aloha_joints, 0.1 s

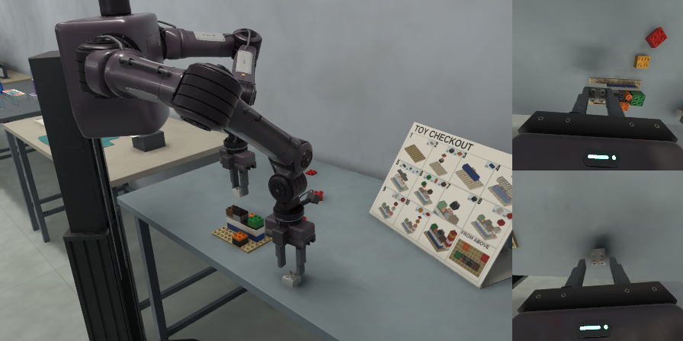R joints 86 45 -124 98 -54 -8 -87, 430 -241 49, -1 0 -100, 74 -67 0, 44. L joints 84 25 -112 120 -71 -17 43, 310 68 118, 0 0 -100, 64 -76 0, 30. Torso joints 871. Base. Camera 376 -1151 658, -1 93 -37, 100 -1 -7
[1.462, 0.441, -1.953, 2.090, -1.243, -0.302, 0.748, 0.28, 1.496, 0.788, -2.161, 1.706, -0.940, -0.134, -1.521, 0.40, 0.871, 0.000, 0.000, 0.000]

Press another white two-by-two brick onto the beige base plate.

[1.492, 0.272, -1.992, 2.143, -1.236, -0.305, 0.983, 0.00, 1.496, 0.789, -2.161, 1.709, -0.939, -0.138, -1.518, 0.40, 0.871, 0.000, 0.000, 0.000]
